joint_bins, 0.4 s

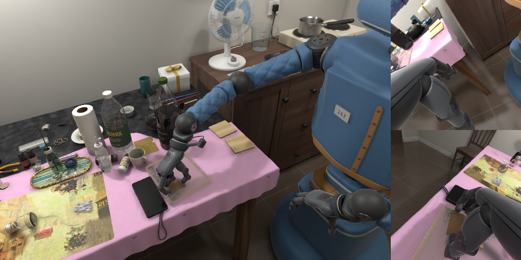R joints 80 23 -69 53 69 -50 24, 755 -159 16, -6 28 -96, 99 12 -3, 28, tips 17 17 108, 27 77 109, 6 45 66, -13 41 58. L joints 44 46 -46 121 75 -73 -29, 419 132 -1, 0 0 -100, -9 100 0, 96, tips 17 13 122, 29 -106 123, 6 -107 125, -18 -107 121. Torso joints 239. Camera 921 400 720, -32 -72 -62, -90 44 -5

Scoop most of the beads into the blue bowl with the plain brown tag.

128 128 128 128 128 128 128 34 128 128 128 128 128 128 128 128 128 128 128 128 128 128 128 128 128 128 128 255 128 128 128 128 128 128 128 128 128 128 128 128 128
